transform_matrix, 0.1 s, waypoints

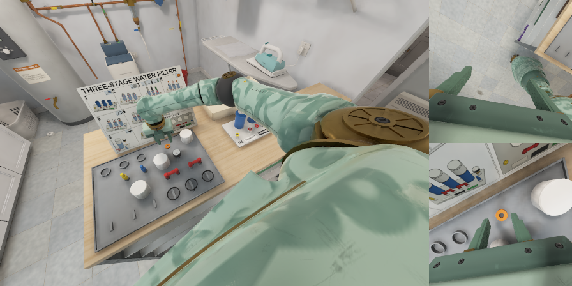R 561 -168 51, 9 -4 -99, -48 -88 -1, 42. L 318 467 334, 0 0 -100, 0 -100 0, 110. Base. Head -43 52. Camera 99 -50 574, 44 -42 -79, -69 -73 0
right matrix: 0.872 -0.480 0.093 0.561 -0.478 -0.877 -0.043 -0.168 0.102 -0.007 -0.995 0.051; gripper: 0.042
left matrix: 1.000 0.001 0.000 0.318 0.001 -1.000 0.001 0.467 0.000 -0.001 -1.000 0.334; gripper: 0.110
base: 0.000 0.000 0.000
head: -0.756 0.914

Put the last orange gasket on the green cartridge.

right matrix: 0.872 -0.478 0.101 0.562 -0.477 -0.878 -0.042 -0.168 0.108 -0.012 -0.994 0.044
left matrix: 1.000 0.001 0.000 0.318 0.001 -1.000 0.000 0.466 0.000 0.000 -1.000 0.334
base: 0.000 0.000 0.001
head: -0.741 0.915
